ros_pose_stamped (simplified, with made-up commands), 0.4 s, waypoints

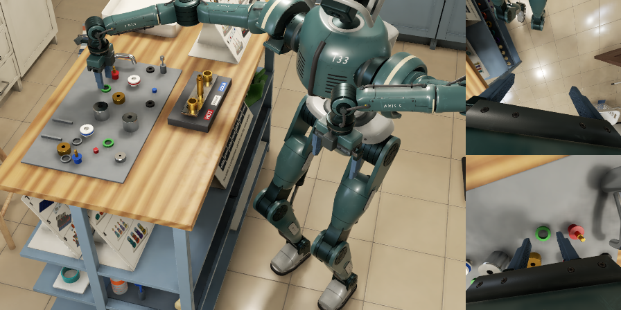R 423 -672 50, 0 1 -100, -88 -47 0, 51. L 343 237 257, 0 0 -100, 0 100 0, 110. Base. Camera 1367 901 1485, -50 -50 -71, -71 70 0
right_pose: {position: {x: 0.4230, y: -0.6717, z: 0.0498}, orientation: {x: -0.857, y: 0.515, z: 0.001, w: 0.003}}
right_gripper: {position: 0.0510}
left_pose: {position: {x: 0.3432, y: 0.2366, z: 0.2569}, orientation: {x: -0.001, y: 1.000, z: 0.000, w: 0.001}}
left_gripper: {position: 0.1100}
base: {forward: 0.0000, left: 0.0000, turn_left: 0.000}

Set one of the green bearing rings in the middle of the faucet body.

right_pose: {position: {x: 0.4234, y: -0.6717, z: 0.0226}, orientation: {x: -0.857, y: 0.515, z: 0.000, w: 0.001}}
right_gripper: {position: 0.0290}
base: {forward: 0.0001, left: 0.0000, turn_left: 0.000}
